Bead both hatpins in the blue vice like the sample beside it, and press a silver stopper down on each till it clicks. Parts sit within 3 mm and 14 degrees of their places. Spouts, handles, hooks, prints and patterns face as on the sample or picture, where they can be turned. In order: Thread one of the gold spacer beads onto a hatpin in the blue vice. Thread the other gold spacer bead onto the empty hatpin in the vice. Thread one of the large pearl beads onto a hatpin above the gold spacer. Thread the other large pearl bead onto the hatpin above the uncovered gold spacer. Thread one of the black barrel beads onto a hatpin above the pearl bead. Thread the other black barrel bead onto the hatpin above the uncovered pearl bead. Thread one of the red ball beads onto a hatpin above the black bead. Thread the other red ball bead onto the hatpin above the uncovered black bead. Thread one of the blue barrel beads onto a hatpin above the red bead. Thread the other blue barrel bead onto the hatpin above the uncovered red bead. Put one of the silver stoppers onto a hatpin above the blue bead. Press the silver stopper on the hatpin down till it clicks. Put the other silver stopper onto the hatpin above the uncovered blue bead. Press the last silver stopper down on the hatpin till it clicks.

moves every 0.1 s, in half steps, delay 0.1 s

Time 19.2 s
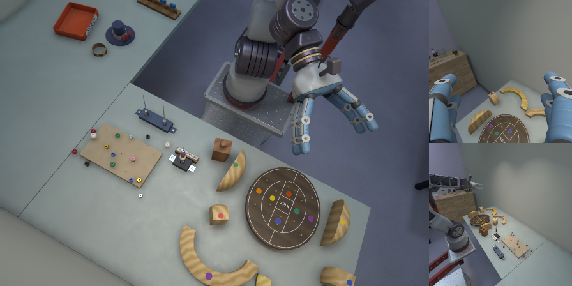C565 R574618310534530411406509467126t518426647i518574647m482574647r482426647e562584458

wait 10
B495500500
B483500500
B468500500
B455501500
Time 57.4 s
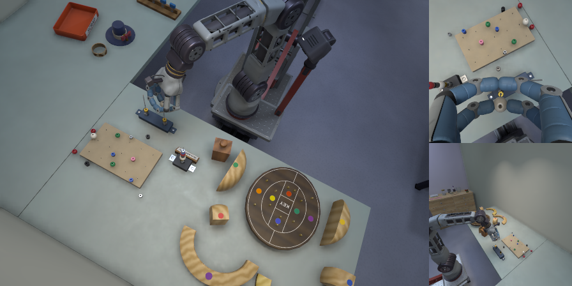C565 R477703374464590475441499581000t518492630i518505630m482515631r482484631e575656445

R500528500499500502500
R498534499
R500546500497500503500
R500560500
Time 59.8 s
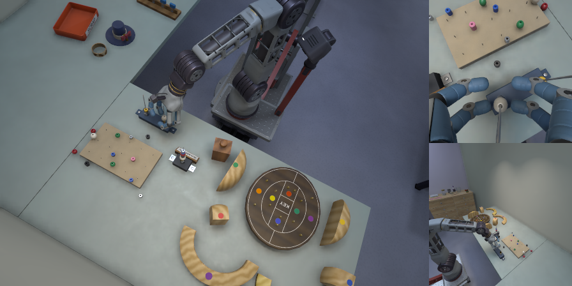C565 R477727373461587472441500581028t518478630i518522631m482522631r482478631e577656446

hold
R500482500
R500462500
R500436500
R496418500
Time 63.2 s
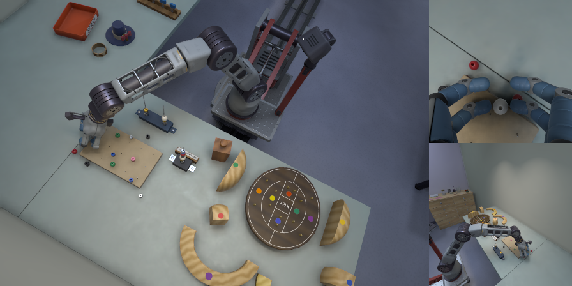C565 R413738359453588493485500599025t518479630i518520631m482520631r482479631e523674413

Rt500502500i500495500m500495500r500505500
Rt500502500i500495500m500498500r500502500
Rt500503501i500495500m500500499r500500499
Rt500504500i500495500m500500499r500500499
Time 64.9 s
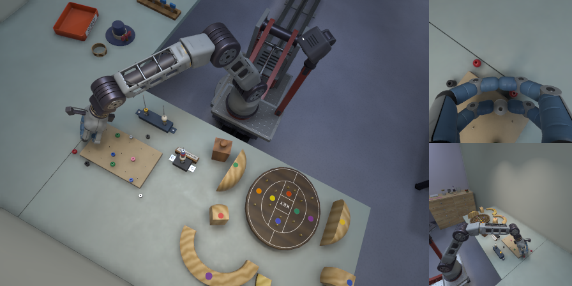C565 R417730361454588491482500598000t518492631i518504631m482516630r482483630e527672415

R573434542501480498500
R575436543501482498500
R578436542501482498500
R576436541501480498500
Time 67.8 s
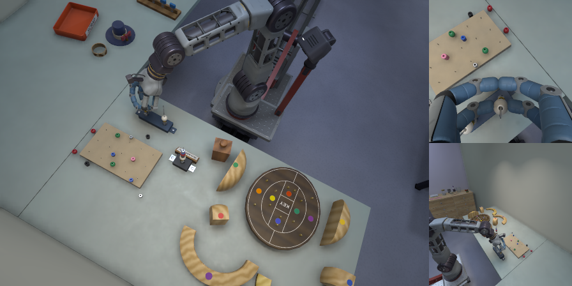C565 R459718383455586477453499588000t518491630i518504630m482516631r482484631e569656442

R502548501496500509500
R502532501
R500516500499500502500
hold
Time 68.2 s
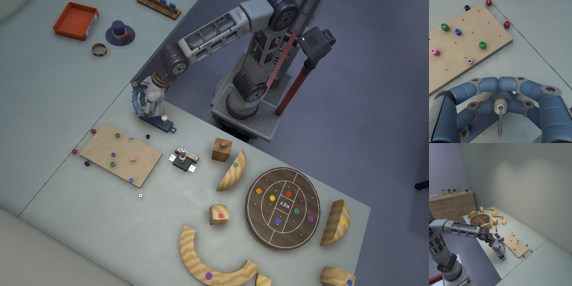C565 R459728383451583475453499588000t518491630i518504630m482516631r482484631e571656443

hold
hold
hold
hold
R499500497
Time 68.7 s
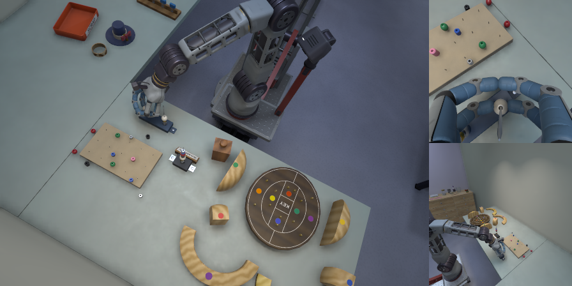C565 R459728383451583474453499588000t518491630i518504630m482516631r482484631e571656442

hold
hold
R500500500
hold
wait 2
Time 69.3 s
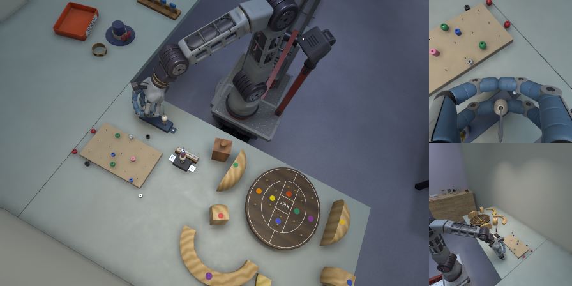C565 R459728383451583474453499588000t518491630i518504630m482516631r482484630e571656442

Rt500498500i500502500m500498499r500501499
Rt500492500i500511500m500502499r500498499
Rt500488500i500517500m500504499r500496500
Rm500504500r500495501
hold
Rr500498500
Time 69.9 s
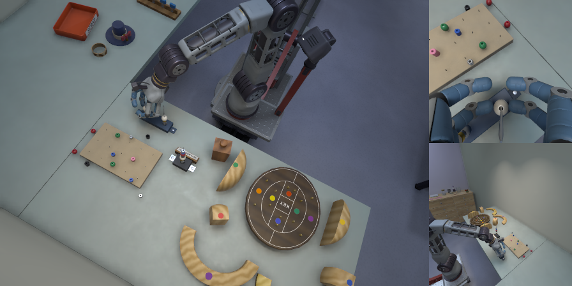C565 R459728383451583474453499588022t518480630i518518630m482520630r482481630e571656442

Ri500501500
hold
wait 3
R500482500501494498500
R501464498503488499500
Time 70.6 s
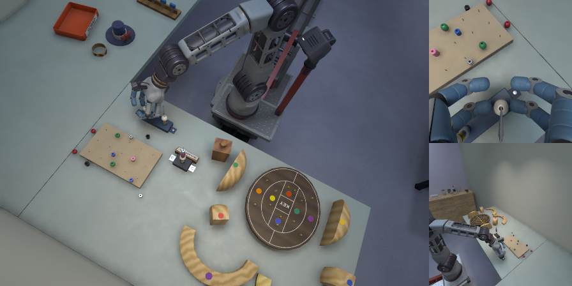C565 R459727383451583474453499588027t518479630i518521630m482521631r482479630e571656442

R502440494503480497500
R502424490507472494500t500502500i500499500m500498500r500501500
R502424479507468494500t500501500m500499499
R506440466507466494500t500503499i500496499m500496498r500504499
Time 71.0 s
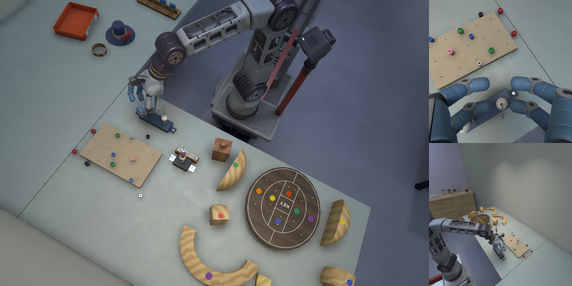C565 R459716382457585471441498581026t518479630i518521630m482521631r482479630e570656442

R509470449508464492500t500501500i500499500m500499500r500501500
R509498439508464492500t500499500
R508528440507466494500t500501500i500497499m500497499r500503499
R510548452507466494500t500500501i500499501m500499501r500501501
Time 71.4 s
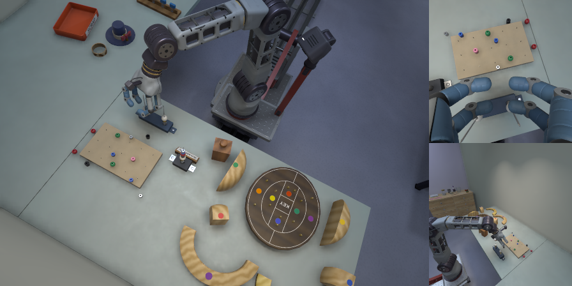C565 R461708371469589466422497562022t518481630i518519630m482519630r482481630e563656438

R508564462507464494500i500499500m500499500r500501500
R506572470507464494500t500503499i500497499m500496499r500504499
R507578475507466494500t500501500i500499500m500499500r500501500
R506578476507470494500t500502499i500497499m500497499r500503499
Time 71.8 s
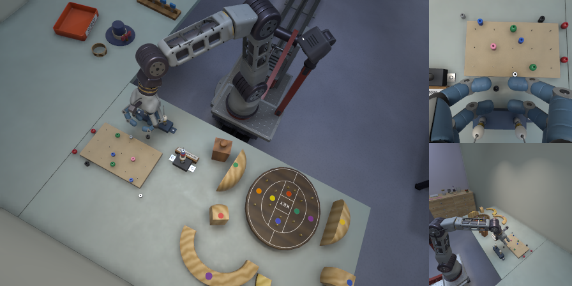C565 R463721362482592465408497539020t518481630i518517630m482517630r482483630e555658433

R504562485504478495500t500500501i500501501m500502501r500499501
R503544493503488499500
R502522496500496500500
hold
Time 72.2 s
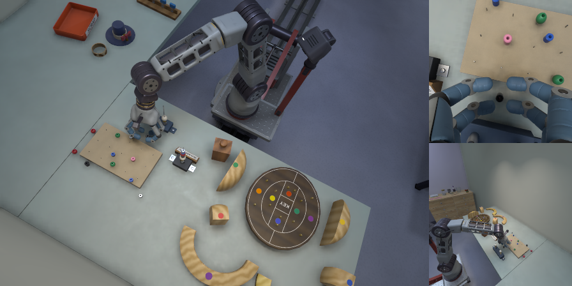C565 R464735359491594466403499523018t518483631i518516630m482516630r482484630e549660429

R500498500500500500500r500499500
hold
R500500500
R500508500
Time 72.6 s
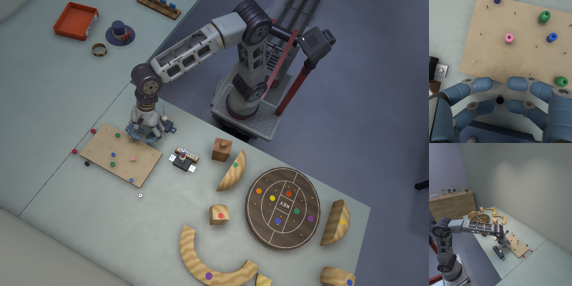C565 R465736358491594466403499523019t518483631i518517630m482517630r482483631e549660428

R502516501
R502518501
R500516500
R500516500
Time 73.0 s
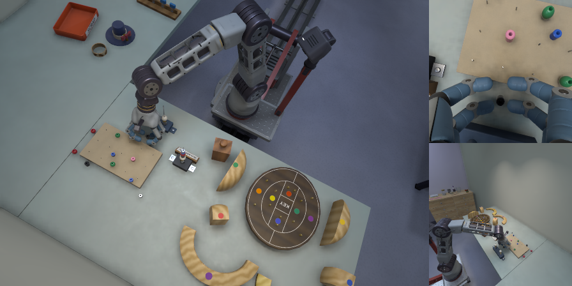C565 R465738359491594466403499523019t518483631i518517630m482517630r482483631e549660428

R500516500
hold
R500502500
Rt500502500i500499500m500498500r500502500
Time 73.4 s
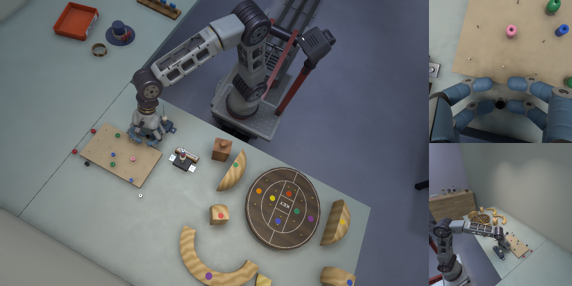C565 R465741358491594466403499523019t518483631i518517630m482517631r482483631e548660428

Rt500506500i500495500m500495500r500505500
hold
Ri500495500m500495500r500505500
Rt500503500i500495500m500495500r500505500
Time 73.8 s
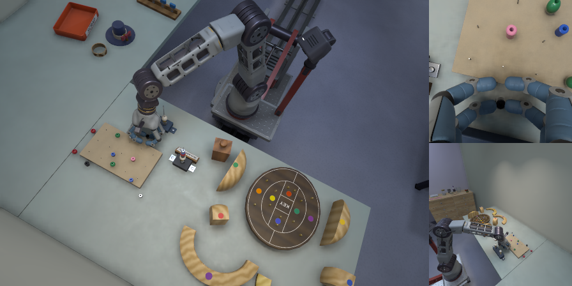C565 R465741359491594466403499523009t518488631i518513630m482513631r482486631e548660428

Rt500503500i500495500m500500499r500500499
Rt500504499i500495500m500500499r500500499
Rt500504499i500495500
Rt500504500i500496500
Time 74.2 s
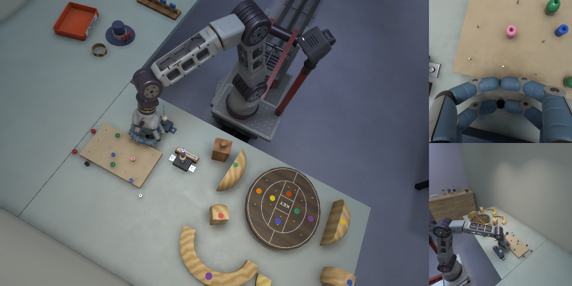C565 R465741359491594466403499523000t518492630i518508631m482513630r482487630e548660428

Rt500504500
Rt500500499i500498498m500498499r500502499
Ri500497497m500497499r500503499
Rt500501499i500495498m500496499r500504499
Rt500502499
Ri500496499
hold
R500494500i500497498
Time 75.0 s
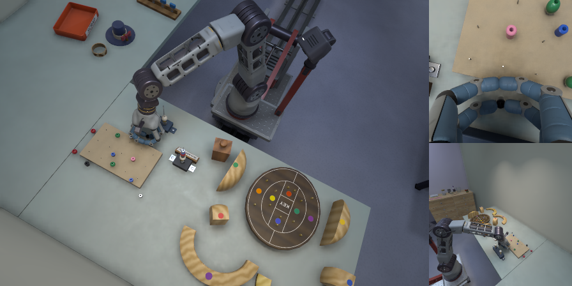C565 R465741359491594466403499523000t518493631i518505631m482513631r482487630e548660428

R500482500
R500464500500506500500m500496498
R501448503500514500500
R502434505497524501500
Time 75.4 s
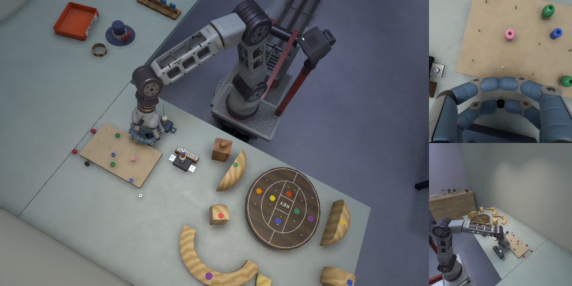C565 R465737359491594467403499524000t518493631i518505631m482512631r482487631e549660428

R501428507497532501500
R501426507499536502500t500501499
R502428510499536502500
R504428511497534501500i500498498
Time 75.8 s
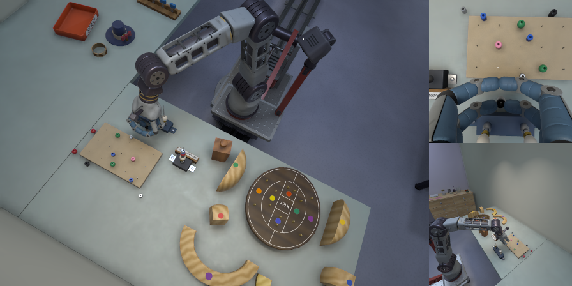C565 R465722360482593468411499545000t518493631i518505631m482512631r482487631e555658431

R504430511497534501500
R507436514499536502500
R510442517499536502500
R517452522497534501500
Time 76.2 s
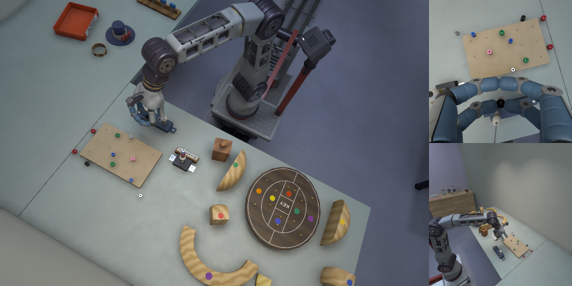C565 R466707363473592472426499567000t518492630i518505630m482512631r482487631e560657434

R523462527498532499500
R524476530500528500500
R521492527500520500500
R513498514500510500500
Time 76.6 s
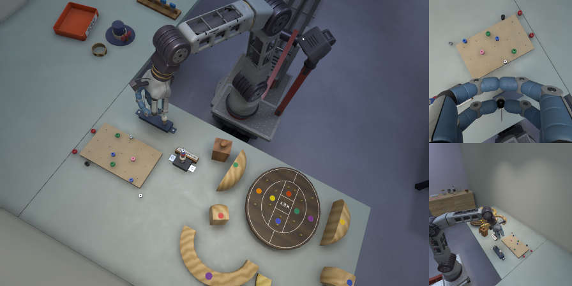C565 R470698369467592478444500583000t518492630i518505630m482512631r482487631e565656438

hold
hold
hold
R508504506
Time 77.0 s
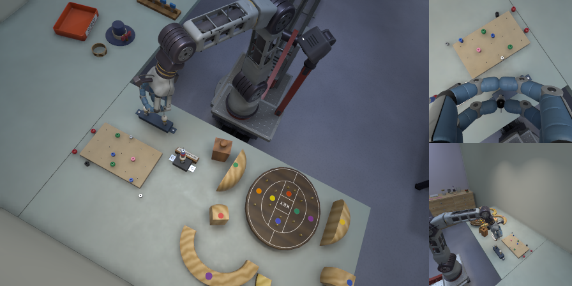C565 R472698371466592480448500585000t518492630i518505630m482512631r482487631e567656439

R519506512
R524508515
R524510515
R516512509
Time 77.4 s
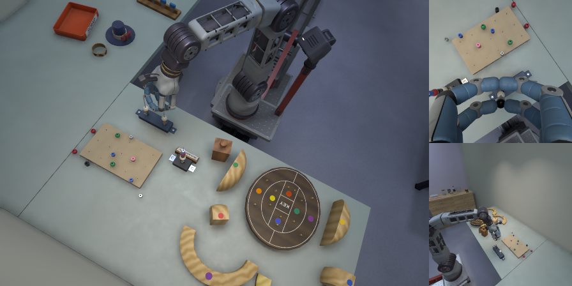C565 R476699373466592480448500585000t518492630i518505630m482512631r482487631e571656441

R507512503
R502516501
R500518500
R500522500
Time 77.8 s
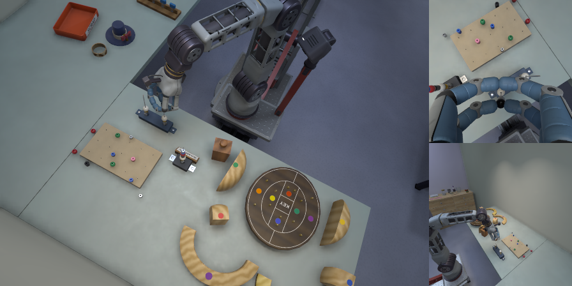C565 R477703374466592480448500585000t518492630i518505630m482512631r482487631e573656443

R500526500
R500538500
R498550499
R500558500
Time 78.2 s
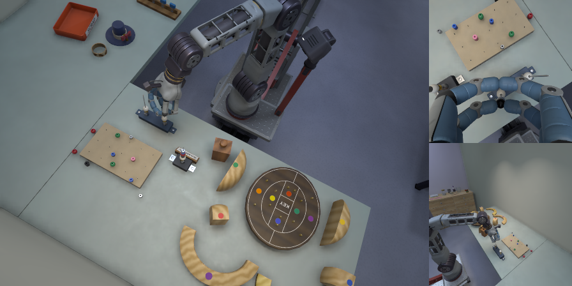C565 R477710374466592480448500585000t518492630i518505630m482512631r482488631e573656443

R500558500
R500546500
R500532500
hold
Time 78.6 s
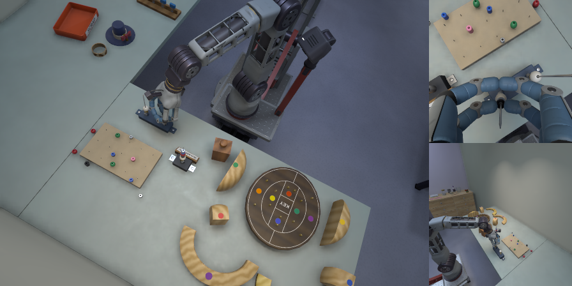C565 R477721374466592480448500585000t518492630i518505630m482512631r482488631e573656443

R500504500
hold
hold
Rt500500499i500499499m500497499
Rt500496500i500505500m500500499r500500499
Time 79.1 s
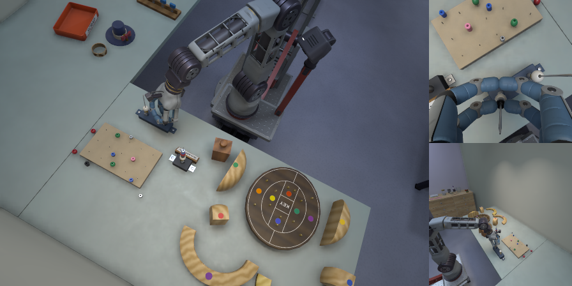C565 R477722374466592480448500585000t518492630i518505630m482512631r482488631e573656443

R500500500t500491500i500511500m500504500r500496500
Rt500491501i500512501m500505500r500495500
hold
Rt500498500i500504500
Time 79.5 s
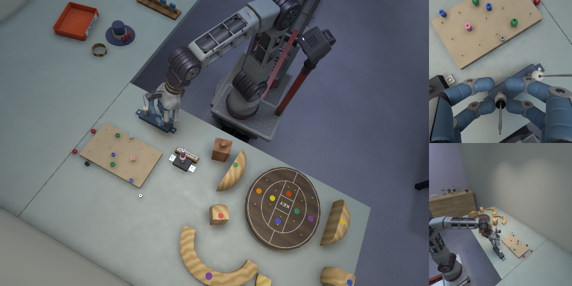C565 R477722374466592480448500585016t518484631i518515631m482516630r482484631e573656443

Ri500501500
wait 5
R500484500
R498466499
R486446492499498502500
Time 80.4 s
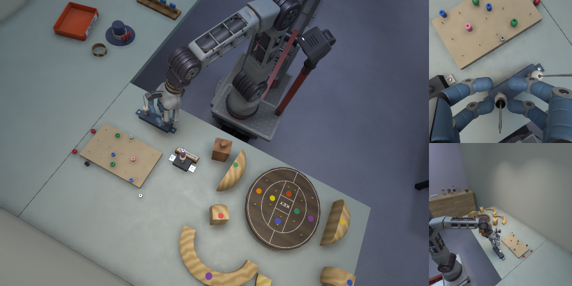C565 R477721374466592480448500585019t518483630i518518631m482517631r482483631e573656443

R469436480499494502500
R446448464500488500500
R428472449500484500500
R418496443500482500500
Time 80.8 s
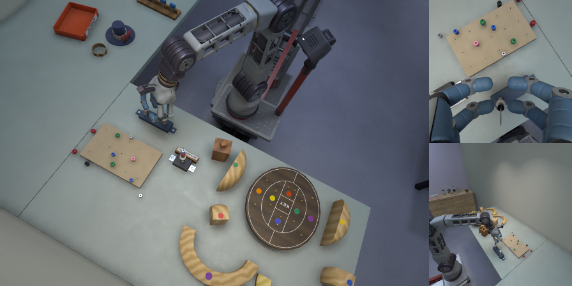C565 R471708369467592478444499583019t518483630i518518631m482517631r482483631e567656439

R415508444497480501500
R417522445497480501500
R419530446499480502500
R421538446498480504500
